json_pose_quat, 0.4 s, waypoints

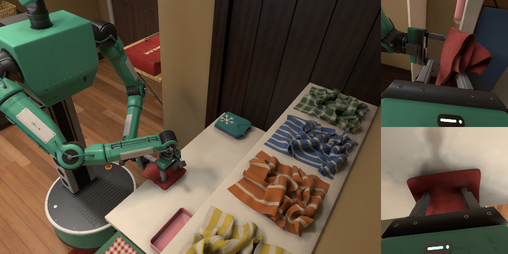R 588 118 803, 0 1 -100, 0 -100 -1, 70. L 497 121 794, 98 1 18, 18 2 -98, 50. Base. Camera 1158 -493 1812, -45 60 -66, 79 62 3
{"right": {"position": [0.588, 0.118, 0.803], "rotation": [0.003, -1.000, 0.000, 0.002], "gripper": 0.070}, "left": {"position": [0.497, 0.121, 0.794], "rotation": [0.549, -0.452, 0.455, -0.536], "gripper": 0.050}, "base": [0.000, 0.000, 0.000]}

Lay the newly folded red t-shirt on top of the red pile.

{"right": {"position": [0.588, 0.118, 0.801], "rotation": [0.002, -1.000, 0.000, 0.003]}, "left": {"position": [0.498, 0.121, 0.793]}}
